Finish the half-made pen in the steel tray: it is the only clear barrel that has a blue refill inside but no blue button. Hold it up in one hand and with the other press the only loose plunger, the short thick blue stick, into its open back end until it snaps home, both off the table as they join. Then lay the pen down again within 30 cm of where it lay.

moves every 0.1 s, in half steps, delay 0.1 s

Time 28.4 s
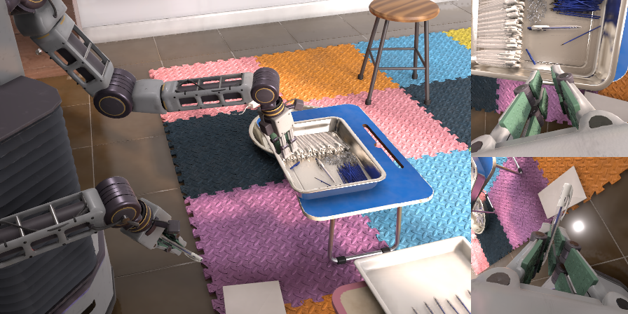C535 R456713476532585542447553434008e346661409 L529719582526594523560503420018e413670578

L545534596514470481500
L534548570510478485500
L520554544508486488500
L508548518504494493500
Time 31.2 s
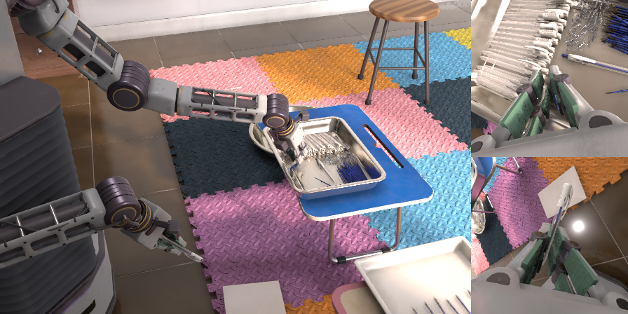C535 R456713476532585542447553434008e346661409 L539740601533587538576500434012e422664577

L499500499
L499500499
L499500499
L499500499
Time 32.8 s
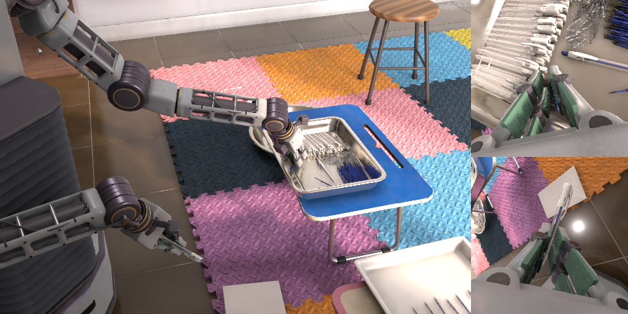C535 R456713476532585542447553434008e346661409 L539742601533586538575500434012e423664577

L500496500500500500488
hold
hold
L499494499
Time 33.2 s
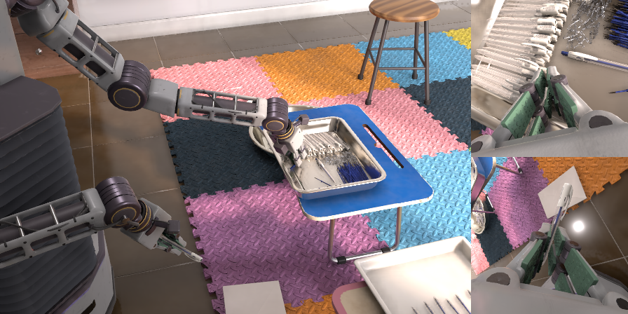C535 R456713476532585542447553434008e346661409 L539742601533587538575501434005e423664576

hold
L499484499
L497468497
L492446482496504502500
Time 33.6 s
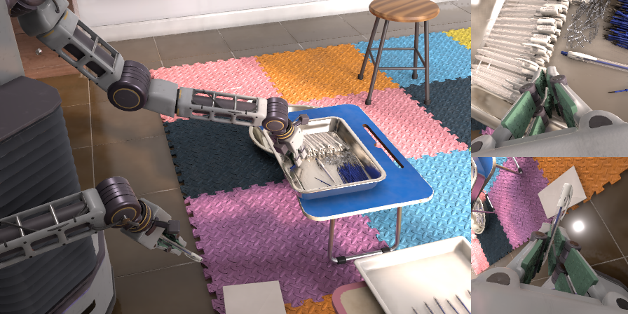C535 R456713476532585542447553434008e346661409 L539741601533586538575501434005e423664577

L483428461495512503500
L478430435493518507500
L469452406491526510500
L463472387488532511500
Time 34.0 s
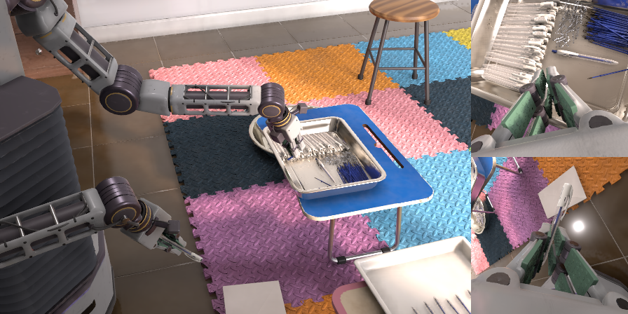C535 R456713476532585542447553434008e346661409 L536729593533589532570500428005e416668578

L459482381485534511500
R499496499501500499500 L460482379485534511500
R499496499503500497500 L460482379486536509500
R499498499505500494500 L460482376486536506500
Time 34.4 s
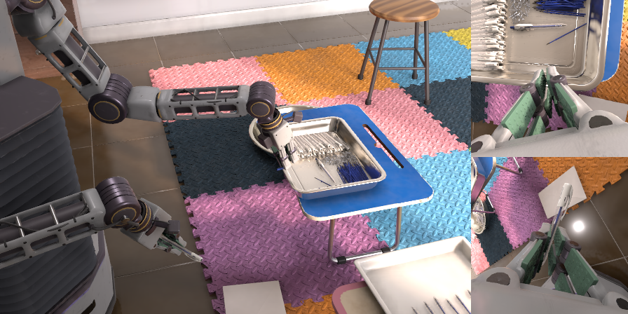C535 R456713476532585542447553434008e346661409 L528724569532593516551497414005e409673574

R499498499508500494500 L459482378485536505500
R499496499509500492500 L459482378483536504500
R497498500509500492500 L459482378483536504500
R497498500509500492500 L460482379485536502500
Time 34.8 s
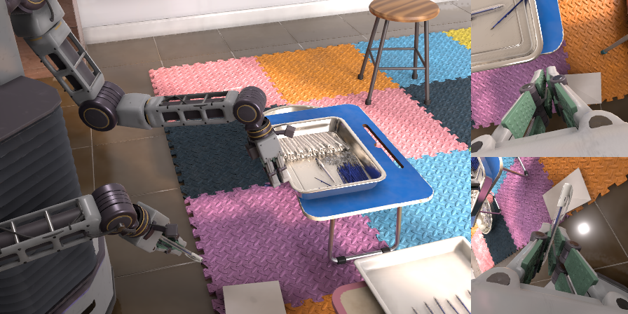C535 R456713475536581546450559437008e343662409 L519721543530595497527488404005e405675569

R499498499508500494500 L460482376484536500500e493504481
R499498499505500494500 L460480379483536498500e493504481
R500498500504500496500 L459482378483536498500
L460480379483536495500
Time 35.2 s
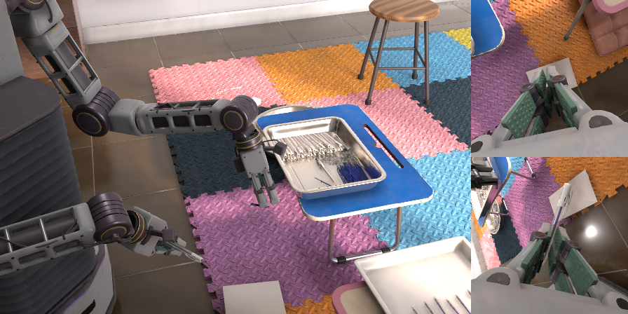C535 R456714475540576551453565440008e340663408 L510717517527594479502478403005e402677565

L459480378483536493500
R497496500 L459480381483534493500
L460480382483532493500
L459482381481532491500
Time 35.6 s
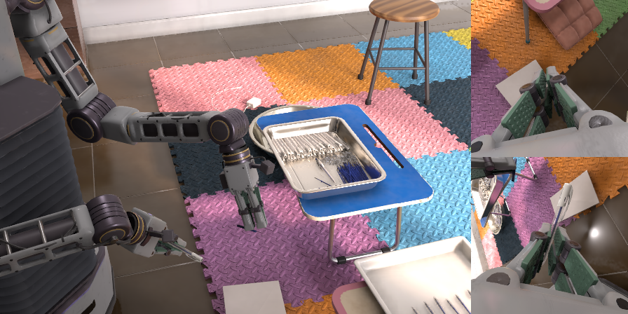C535 R456714475540576552453565441008e340664408 L502714491523589461476467409005e400677559

L459482381481532488500
L457482395484530488500
L457484425487524491500
L459488456490516494500
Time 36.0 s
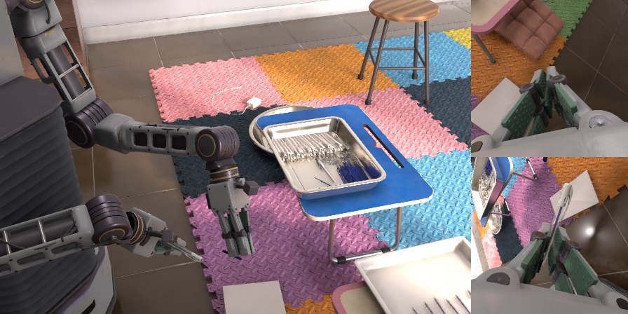C535 R456714475540576552453565441008e340664408 L493711466518582446453459422005e399677552

L465492482493508496500
L471494496496506499500
L480496501
L489498504
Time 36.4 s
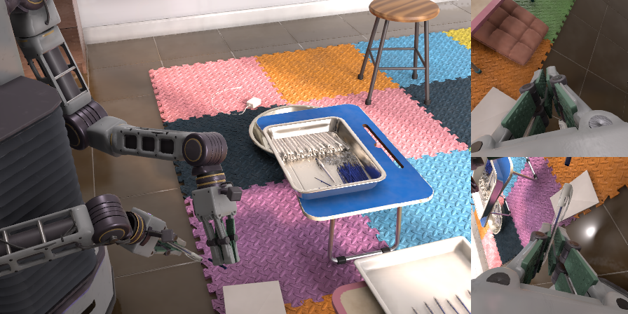C535 R456714475540576552453565441008e340664408 L485709460516578440445456429005e395679552

hold
hold
hold
L500496500499500499500
hold
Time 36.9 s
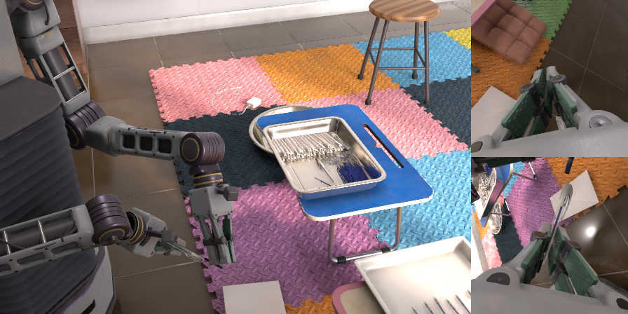C535 R456714475540576552453565441008e340664408 L484709461515578440445456429005e395679553

L496500502
L492504503
L492506503
L492504503
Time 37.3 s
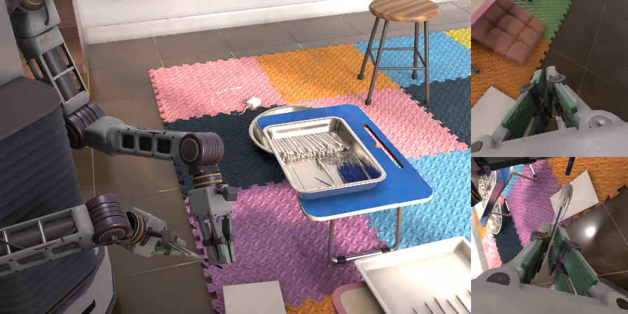C535 R456714475540576552453565441008e340664408 L484710461515578439445456429005e394679554

hold
L497498500
hold
hold
hold
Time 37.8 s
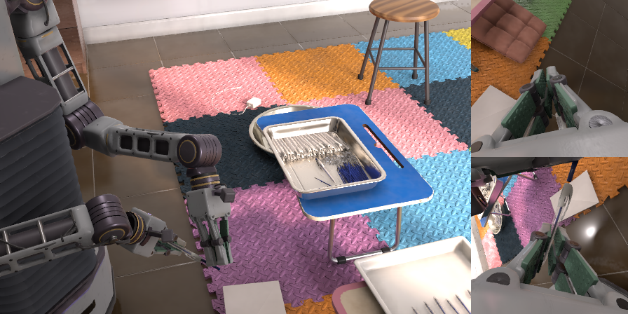C535 R456714475540576552453565441008e340664408 L483711461515578439445456429005e393680554

L497496503
L495498503
L496498504
hold
L499498501
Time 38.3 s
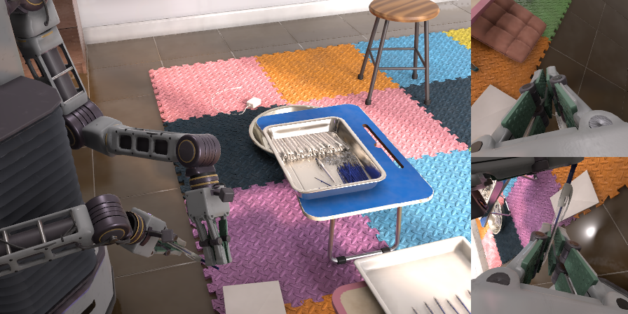C535 R456714475540576552453565441008e340664408 L482711462515578439445456429005e392680555

hold
L499498499
L497496497
hold
L497494500
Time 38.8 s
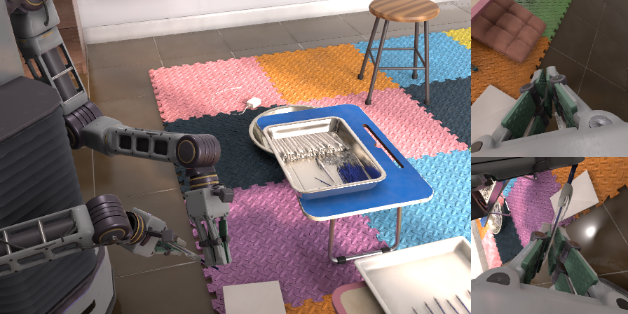C535 R456714475540576552453565441008e340664408 L482711462515578439445456429005e392680555

L499494501
hold
L500496503
hold
hold
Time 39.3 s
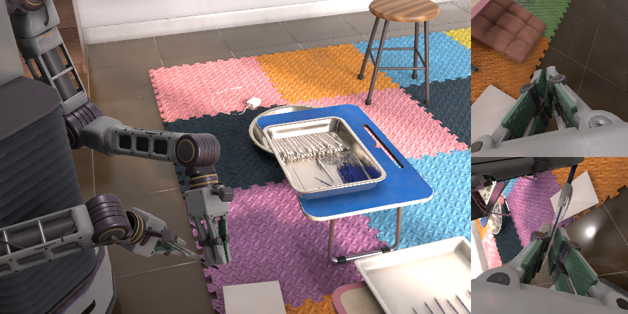C535 R456714475540576552453565440008e340664408 L482711462515578439445455429005e392680555

L497498503
L493498505
L489498506
L489496506
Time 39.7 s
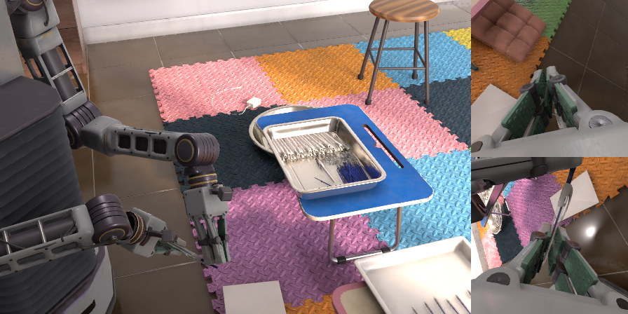C535 R456714475540576552453565440008e340664408 L481711463515578439445456429005e391680555

L491496508
L491496508
L491498508
L493498505
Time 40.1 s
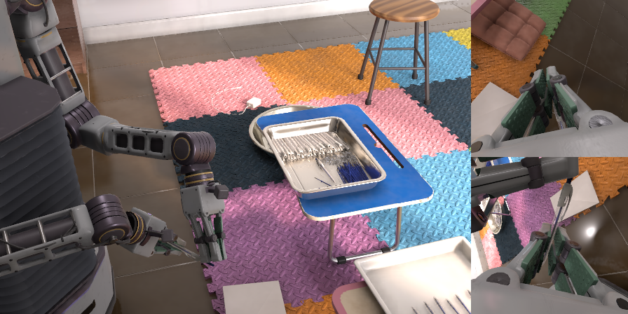C535 R456714475540576552453565440008e340664408 L479711464515578439445456429005e389680557

hold
hold
L497496500501500499510
L497496500501500499507
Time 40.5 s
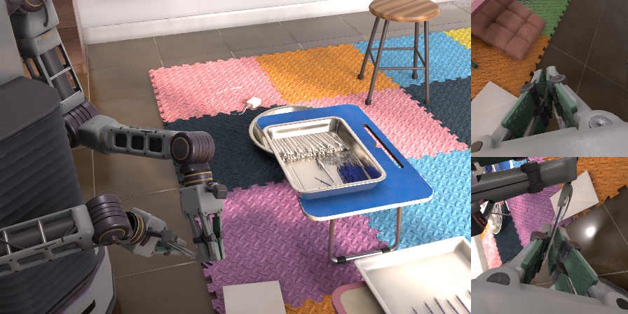C535 R456714475540576552453565440008e340664408 L479711464515578439445456429005e389680557

L499496501500500500500
hold
hold
hold
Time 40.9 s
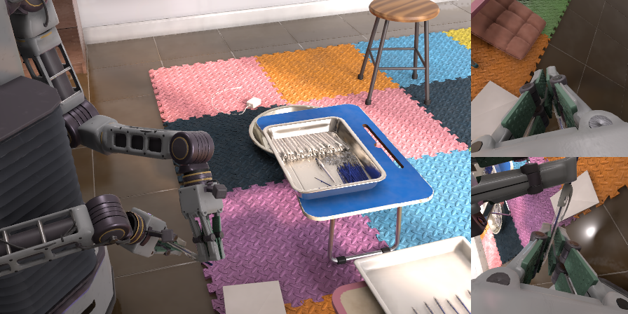C535 R456714475540576552453565440008e340664408 L478711465515578439445456429006e389681558

hold
hold
L500498497503502503500e506498487
L504502493509506511500
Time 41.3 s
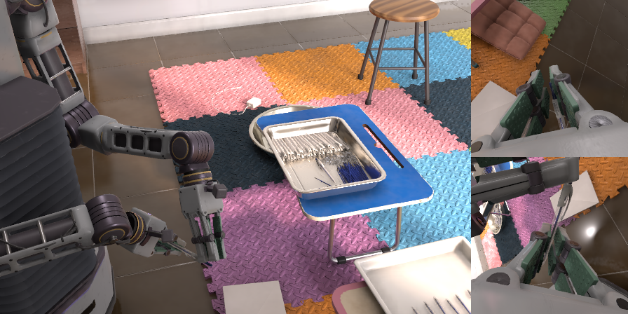C535 R456714475540576552453565441008e340664408 L478711465515578439445456429013e389681558

L506502490514512518500
L506502490515514522500
L506502490515514522500
L508502491517512520500
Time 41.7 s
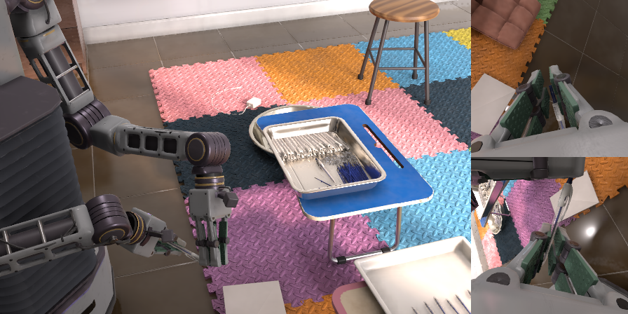C535 R456714475540576552453565441008e340664408 L480712462499585447445455429013e398678552

L508502491517512520500
L506500490517514520500
L506500490517514520500
L507500493514510518500
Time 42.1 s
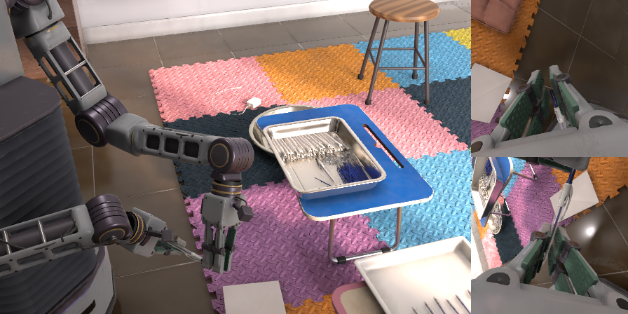C535 R456714475540576552453565441008e340664408 L482713460481589459445456429013e410672545

L502498494509508514500
hold
hold
L499498501501500499487
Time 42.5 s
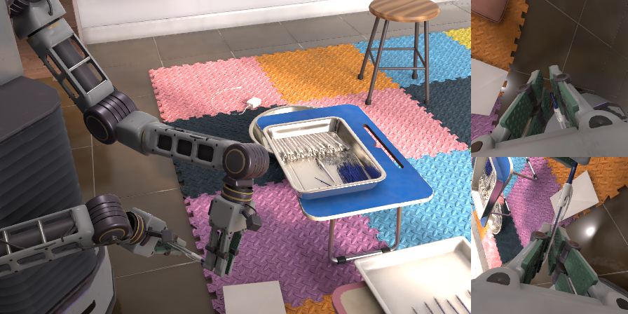C535 R456714475540576552453565441008e340664408 L483714459472590465445455429013e418666539

hold
hold
hold
hold
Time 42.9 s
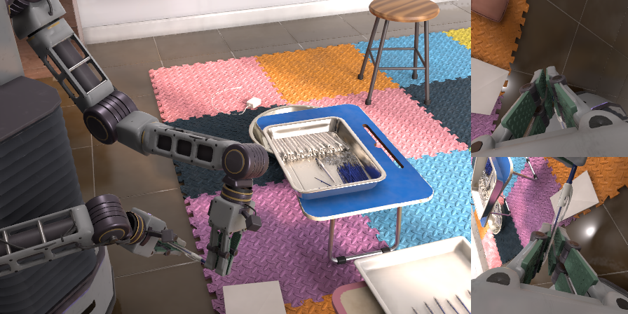C535 R456714475540576552453565441008e340664408 L483714459472590466445456429004e418666539

L495496503
L491496508
L489498509
L489496509
